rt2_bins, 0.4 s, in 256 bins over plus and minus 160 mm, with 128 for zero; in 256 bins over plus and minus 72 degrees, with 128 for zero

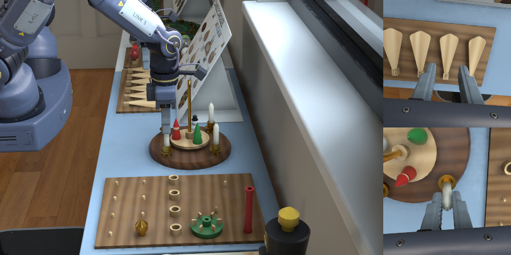R 447 -215 101, 0 0 -100, -1 -100 0, 13. L 393 185 124, 0 0 -100, 0 -100 0, 30. Base. Camera 442 -1519 743, 5 90 -44, 100 -6 -1

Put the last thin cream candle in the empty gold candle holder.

0 128 128 120 128 128 128 232 128 128 128 128 128 128 185 128 128 128
